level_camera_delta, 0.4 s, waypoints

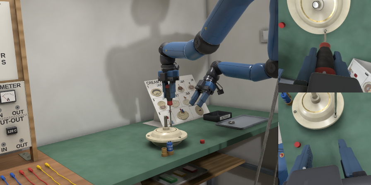R 268 272 1462, -59 74 -32, -48 0 88, 50. L 135 220 1436, 1 100 0, -70 0 71, 30. Base. Camera 438, -1 14 99, 100 6 0

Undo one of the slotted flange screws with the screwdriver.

R500500500500500500500 L499501500500609500470 B500500500
